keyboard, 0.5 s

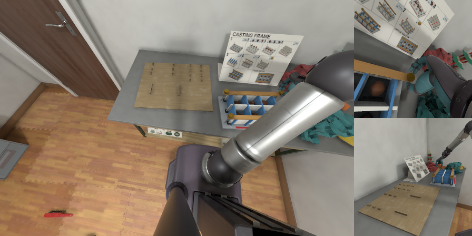R 617 550 446, 0 100 -3, 31 3 95, 34, tips 15 22 124, 24 71 125, 7 71 125, -10 40 66, -21 39 59. Base. Camera 672, 0 90 44, 100 0 0

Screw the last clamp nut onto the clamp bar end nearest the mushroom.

> d1 f5 q58 x13 thumb -1 7 1 index -1 -4 1 middle 0 -6 0
